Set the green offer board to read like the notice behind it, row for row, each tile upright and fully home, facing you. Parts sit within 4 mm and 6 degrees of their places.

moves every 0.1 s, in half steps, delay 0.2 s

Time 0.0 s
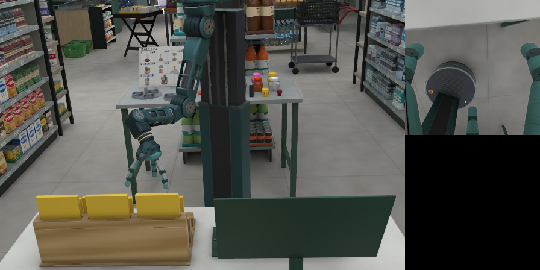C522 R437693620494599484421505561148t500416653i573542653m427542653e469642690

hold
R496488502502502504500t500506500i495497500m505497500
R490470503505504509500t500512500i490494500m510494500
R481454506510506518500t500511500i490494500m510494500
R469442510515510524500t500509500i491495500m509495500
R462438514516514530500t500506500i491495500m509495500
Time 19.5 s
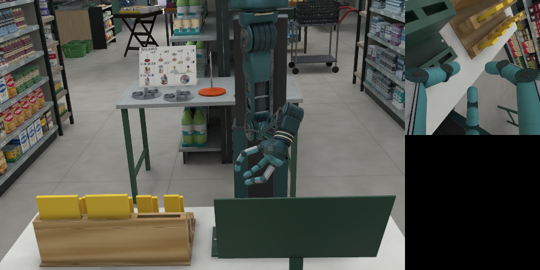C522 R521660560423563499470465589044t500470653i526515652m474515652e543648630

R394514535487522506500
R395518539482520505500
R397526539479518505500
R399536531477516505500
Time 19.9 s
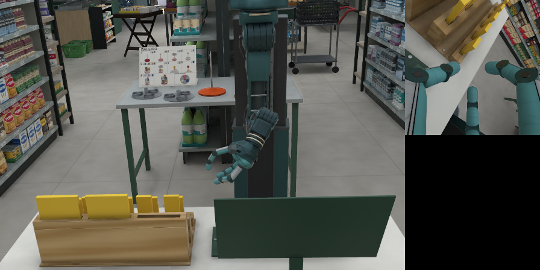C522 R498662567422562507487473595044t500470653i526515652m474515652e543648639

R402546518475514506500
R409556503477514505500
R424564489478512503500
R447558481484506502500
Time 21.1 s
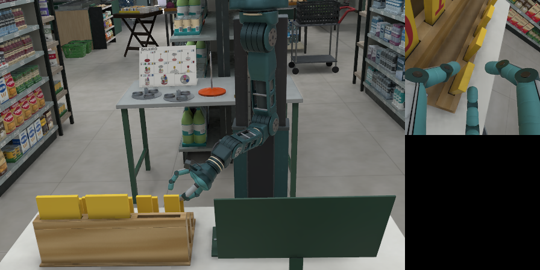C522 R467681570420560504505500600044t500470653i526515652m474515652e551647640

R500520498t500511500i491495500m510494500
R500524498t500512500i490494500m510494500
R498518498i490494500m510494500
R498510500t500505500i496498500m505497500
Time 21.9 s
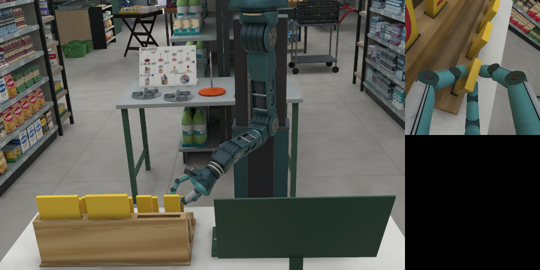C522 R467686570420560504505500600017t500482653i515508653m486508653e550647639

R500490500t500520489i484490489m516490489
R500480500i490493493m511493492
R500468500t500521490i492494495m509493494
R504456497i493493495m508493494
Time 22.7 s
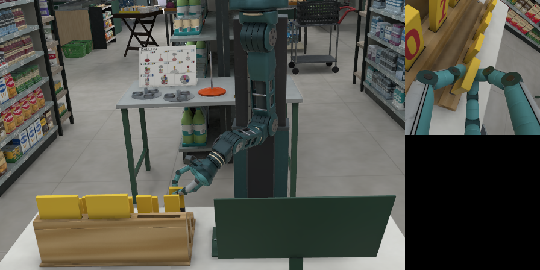C522 R467677569420560504505500600007t500481653i507504649m493504649e550647639

R554432440500498502500i497492497m504491496
R553432436500498502500t500521489i497491496m504490495
R551434434501498504500t500522488i495490495m506489494
R545436433499496506500i495489495m506489494
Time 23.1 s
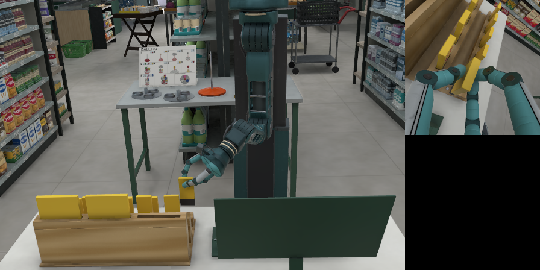C522 R477663559420559503504500600008t500481653i508504649m493504649e545648634

R538440430499496506500t500523488i495489495m506488494
R529450437499498504500i496489495m505488494
R521462450498498502500t500523487i496489495m505488494
R514478470i497489495m504488495
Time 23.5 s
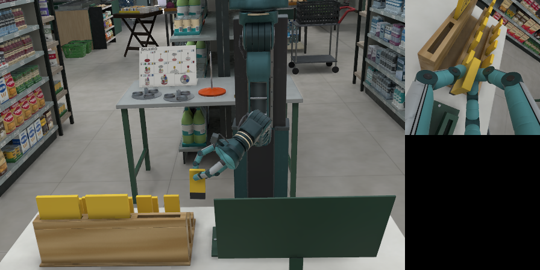C522 R488647542417556501502501600007t500481653i508504649m493504649e542648619

R506490489i497489496m504488495
Rt500524487i497488496m504487495
Rt500524486i497488495m504487494
R498500500i497488495m503487494
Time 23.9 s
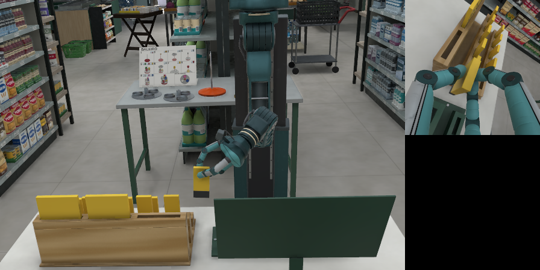C522 R490643537417555500501501600008t500481653i508504649m493504649e542646610

Ri498488496m503487495
Rt500525486i498487496m503486495
R500500498t500527485i496486495m505485494
Rt500527484i496486494m505485494
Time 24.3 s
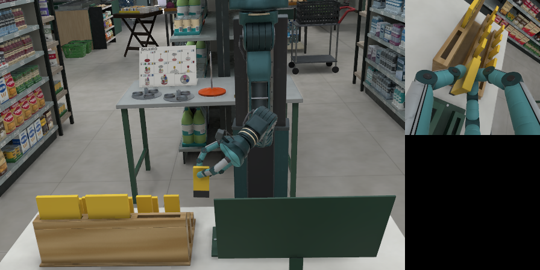C522 R490643537417555500501501600008t500481652i508504649m493504649e542646610

Ri497486494m505485494
Ri497486495m504485494
Ri497486495m504485494
Ri497486495m504485494
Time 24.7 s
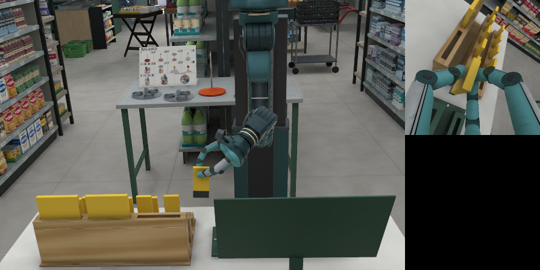C522 R490643537417555500501501600007t500481652i508504649m493504649e542646610

Ri497486495m504485494
Ri497486495m504486494e499506496
R500498500i497486495m504486494e499512492
Ri497486495m504486494e499516490
Ri497486495m504486494e498518488
Ri497486495m504486494e500522484
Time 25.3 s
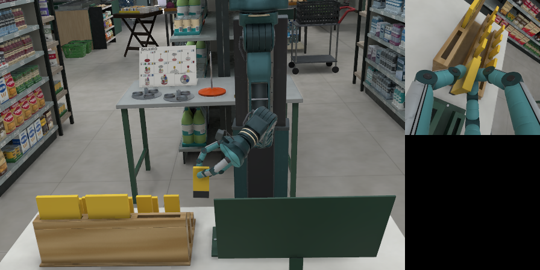C522 R490643537417555500501501600007t500481652i508504649m493504649e542647610

Ri497486495m504486494e499524482
Ri497486495m504486494e499526478
Ri497486495m504486494e499528476
Ri497486495m504486494e498530472
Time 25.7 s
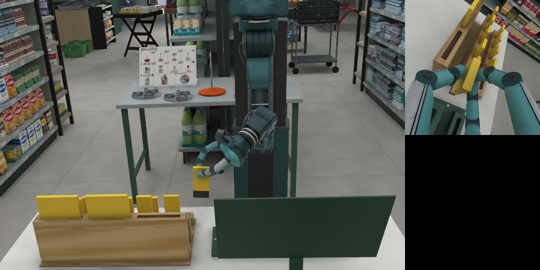C522 R490643537417555500501501600007t500481652i508504649m493504649e542652606

Ri497486495m504486494e498532470
Ri497486495m504486494e497530468
Ri497486495m504485494e497528468
Ri497486495m504485494e497526468
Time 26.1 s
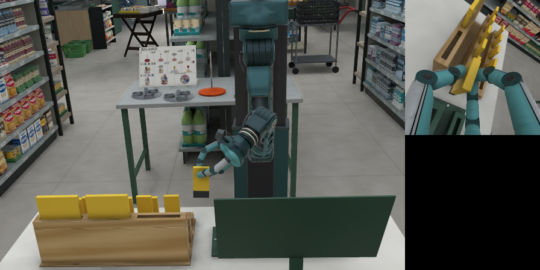C522 R490643536417555500501501600007t500481652i508504649m493504649e541658601

Ri497486495m504485494e497526468
Ri497486495m504486494e497526466
Ri497486495m504486494e497524464
Ri497486495m504486494e497522464
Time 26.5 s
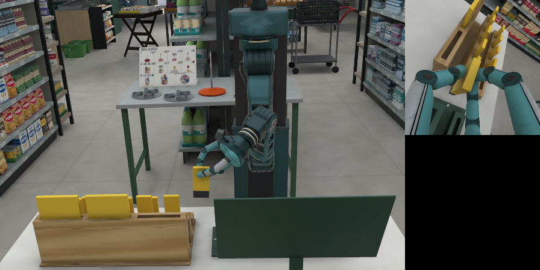C522 R490643536417555500501501600007t500481652i508504649m493504649e541664594

Ri497486495m504485494e497522464
Ri497486495m504485494e497520464
Ri497486495m504485494e497520464
Ri497486495m504485494e497518464
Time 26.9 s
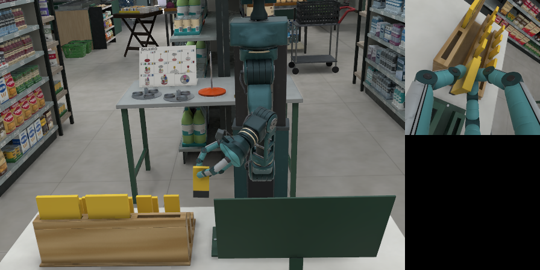C522 R490643536417555500501501600007t500481652i508504649m493504649e540669587

R500500500i497486495m504486494e497516466
Ri497486495m504486494e498512474
R500500500i497486495m504486494e499508482
Ri497486495m504485494e500506488
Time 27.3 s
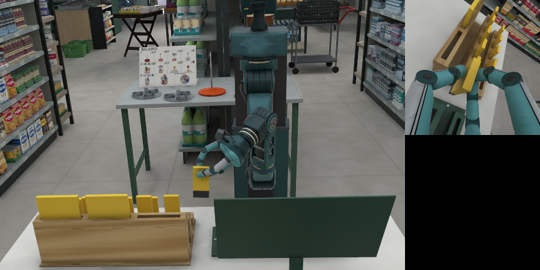C522 R490643536417555500501501600007t500481652i508504649m493504649e540673579

Ri497486495m504485494
R500502502i497486495m504485494e499504496
Ri497486495m504485494
Ri497486495m504485494
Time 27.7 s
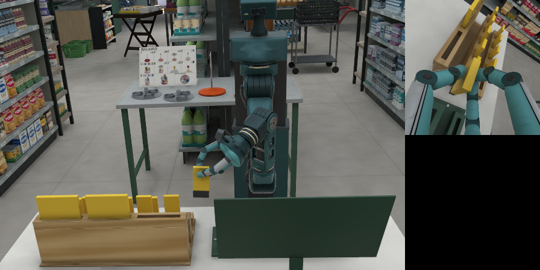C522 R490643536417555500501501600007t500481652i508504649m493504649e540674576

Ri497486495m504485494
Ri497486495m504486494
Ri497486495m504486494
R503504504i497486495m504485494
R512514514i497486495m504485494
R527528531502500502500i497486495m504485494
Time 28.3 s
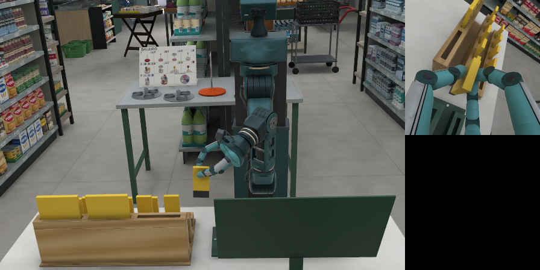C522 R490643537417555500501501600007t500481652i508504649m493504649e540674575

R541544545i497486495m504485494
R552556549i497486495m504485494
R555566545500502500500i497486495m504485494
R554572539i497486495m504485494
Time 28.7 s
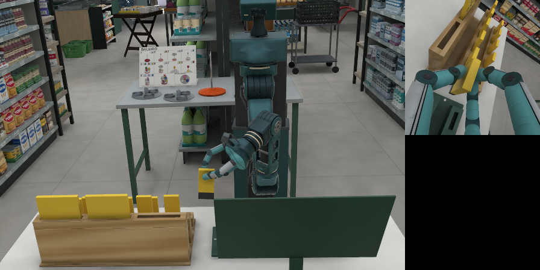C522 R494648541416555500501500600007t500481652i508504649m493504649e543680583

R554576537i497486495m504485494
R545570532500500498500i497486495m504485494
R529560522i497486495m504485494
R516546510i497486495m504485494
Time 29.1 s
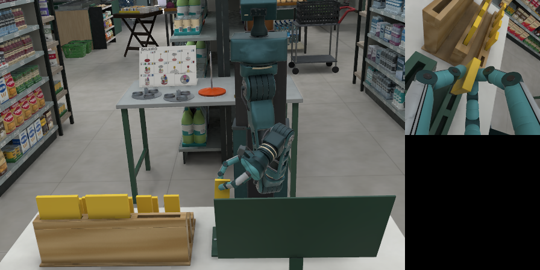C522 R505662550416554501501500600007t500481652i508504649m493504649e549689603

R505526503500500500500i497486495m504485494
R502512500i497486495m504485494
Ri497486495m504485494
Ri497486495m504485494
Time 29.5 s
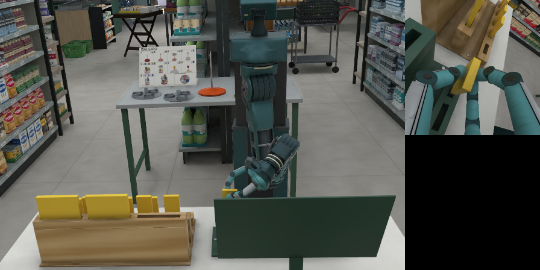C522 R511674555416555500501501600007t500481652i508504649m493504649e548692614

Ri497486495m504485494
Ri497486495m504485494
Ri497486495m504485494
Ri497486495m504485494
Ri497486495m504485494
Ri497486495m504485494
Ri497486495m504485494
Ri497486495m504485494
Ri497486495m504485494
R500500502i497486495m504485494
R502502502500500502500i497486495m504485494
R504506501501502504500i497486495m504485494
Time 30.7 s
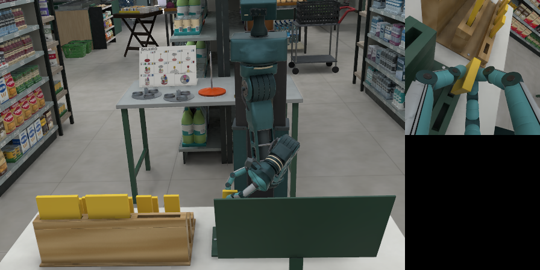C522 R511674554416555500501501600007t500481652i508504649m493504649e548692614

R506514501501502504500i497486495m504485494
R508520501i497486495m504485494
R500520500499500492500i497486495m504485494
R488518500498500484500i497486495m504485494
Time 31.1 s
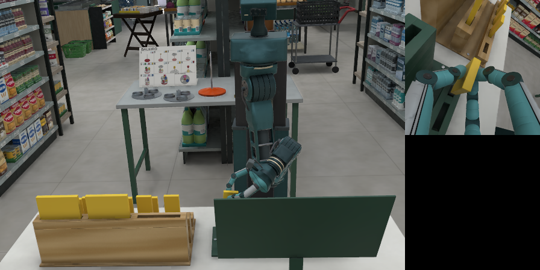C522 R512676555415553501502501600007t500481652i508504649m493504649e547692616

R488522502498500486500i497486495m504485494
R494526501i497486495m504485494
R498518500i497486495m504485494
R500508500i497486495m504485494
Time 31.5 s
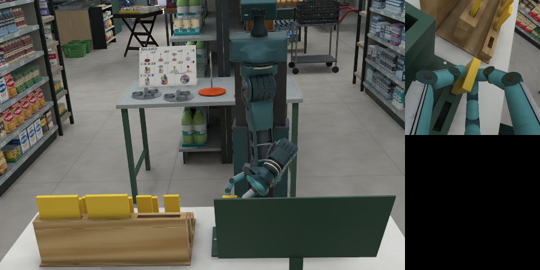C522 R511680555419559501502501600007t500481652i508504649m493504649e546692618

Ri497486495m504485494
Ri497486495m504486494
Rt500523487i497489496m504488495
R500500500t500510495i499496498m502495498
R500498500t500499500i501500500m499500500
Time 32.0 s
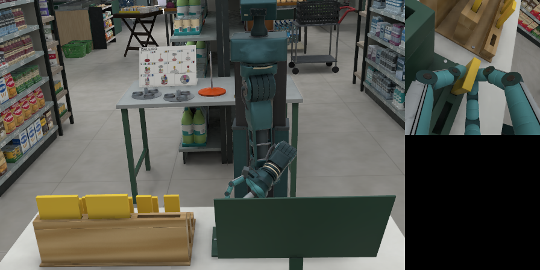C522 R511683555420559501502501600007t500481652i508504649m493504649e546693620

Rt500499500
Rt500499500i502501500m498501500
R500498500t500499499i503501500m498501500
R500496500t500497500i505503501m495503501
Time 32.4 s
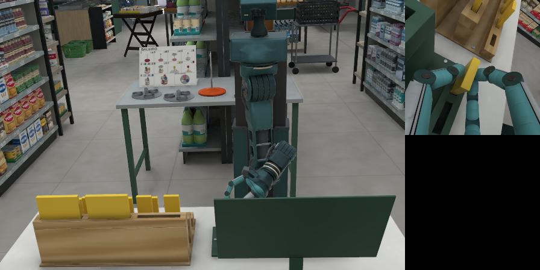C522 R511683555420560501502501600011t500478653i508505649m492505649e546693620

R502480502502500500500t500490499i513508502m485509502
R505462503t500491500i514508503m485509503
R507442509507504503500t500496500
R510430517513506506500i506503502
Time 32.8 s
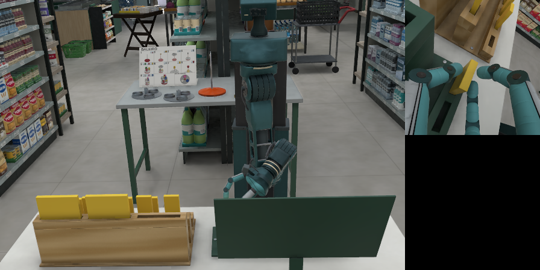C522 R511681555420560501502501600022t500474653i514508650m486508650e546692618

R507436517517508508500i503502501
R494450513517508508500
R473460506515506506500m499501500
R451466499513506504500
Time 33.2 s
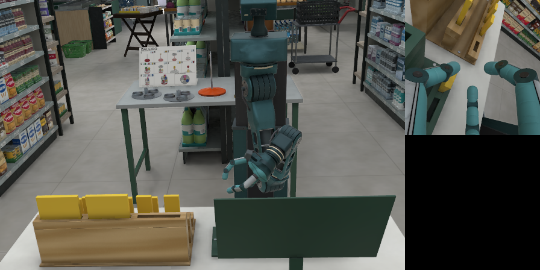C522 R512666558417556510506492599042t500470653i525515652m475514652e551689605

R428474494512504502500
R408480491510502501500
R396486493506498497500
R393490497501494496500
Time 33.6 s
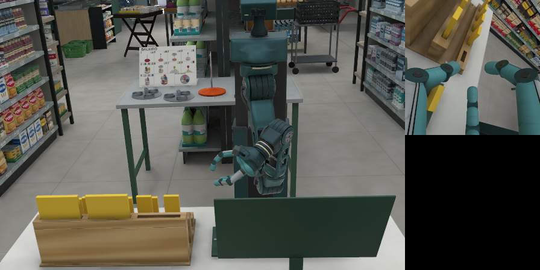C522 R503660559417552517510483598043t500470653i526515652m474515652e548686595

R392492507499492496500
R393494515497492494500
R397500527495492495500
R400504537495492495500
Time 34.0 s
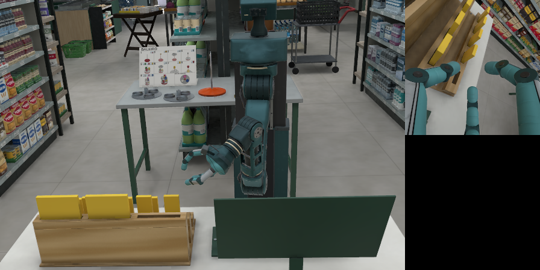C522 R477657559418555516506480598043t500470653i526515652m474515652e534684591

R404506546495492497500
R409510555493494497500
R412516561492498499500
R414520561492500501500
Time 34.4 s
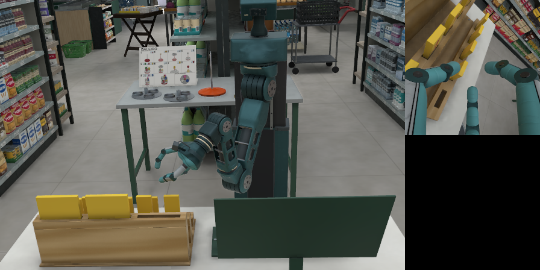C522 R456658567419558510500484599043t500470653i526515652m474515652e519683596

R413524553492500503500
R409528543492502503500
R407532529492502503500
R407534513492502503500
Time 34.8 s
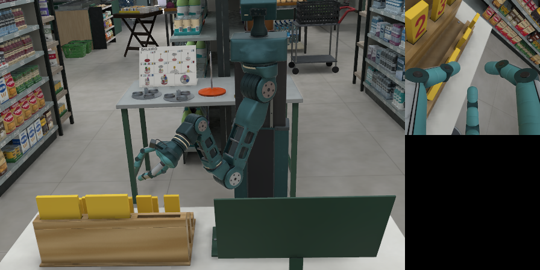C522 R437663579419558506500489599043t500470653i526515652m474515652e512685609

R406536493491504505500
R408536477491504505500
R415540468493504505500
R426542464495502505500
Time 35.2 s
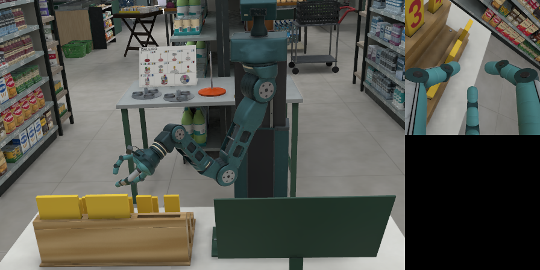C522 R416671580418557505503496600043t500470653i526515652m474515652e508684614

R447540469497502505500
R471536480
R488522488
hold
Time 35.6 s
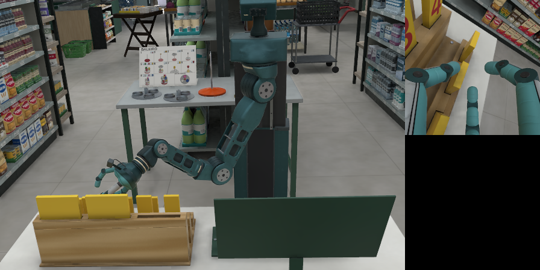C522 R402679575417555505506500600043t500470653i526515652m474515652e503681612

R502500498
hold
Rt500502500i499499500m501499500
R500512498t500508500i494497500m506497500
R502526498t500512500i490494500m510494500
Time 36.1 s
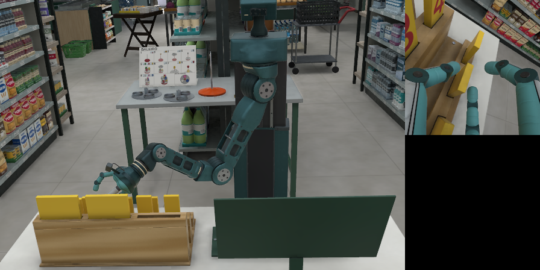C522 R401681574416555505505500600043t500470653i526515652m474515652e504681612

R502526498t500513500i490494500m510494500
R500518498t500506500i494496500m509495500
R500510500t500504500i495497500m504497500
Rt500505498i496498498m503498499
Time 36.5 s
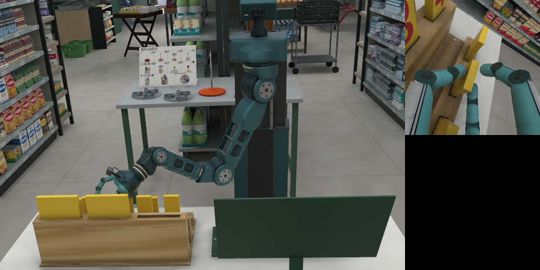C522 R402685573416555505505500600023t500481653i518510653m482510652e505682612

R500502500498500500500t500515492i485491491m513492492
Rt500523487i476486483m522487484
R500496500500500500500t500520489i481489488m518489488
R500488500t500519490i486491491m514491491
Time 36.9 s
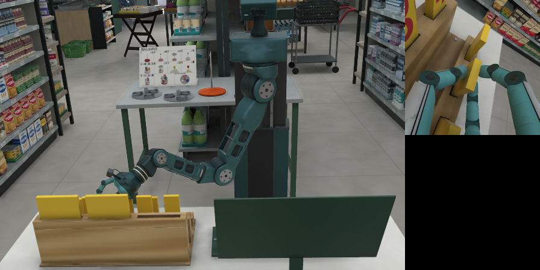C522 R402686573416554504505500600015t500483653i514508652m487508652e506682612

R500474500i489492493m511493493
R500462500i490492493m509493494
R503446495i491492494m509493494
R510434486i491492494m508492494
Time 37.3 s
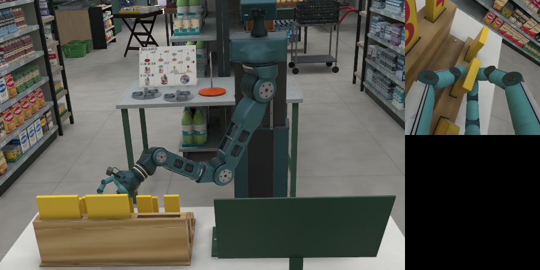C522 R402684573416555504505500600009t500482653i509505649m491505649e505682612

R528430470500502502500i492491494m508492494
R550432452i492491494m507492495
R574442451501504504500i493491494m507491495
R591454459i493490495m506491495
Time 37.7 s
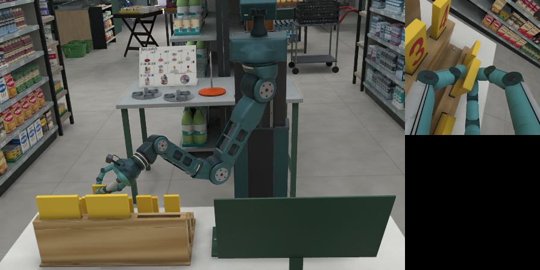C522 R404671570416554505506500600009t500482653i509505650m491505649e501679608

R603470471498502502500i494490495m506490495
R608480480500502502500i494490495m505490495
R611486486500502502500i495489495m505490495
R612490490500502502500i495489495m504490496
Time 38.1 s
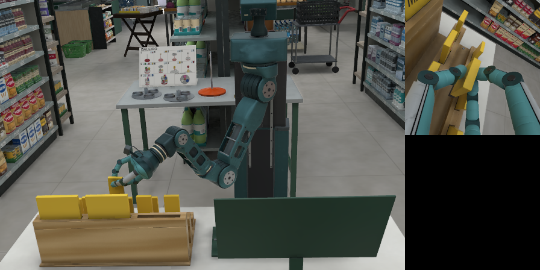C522 R420661562415552506507500600009t500482653i509505650m491505649e508680602

R612494490502502502500i496489495m504490496
R611494488502502502500i496489496m503490496
R611490486502502502500i496489496m503490496
R611488484i497489496m503490496
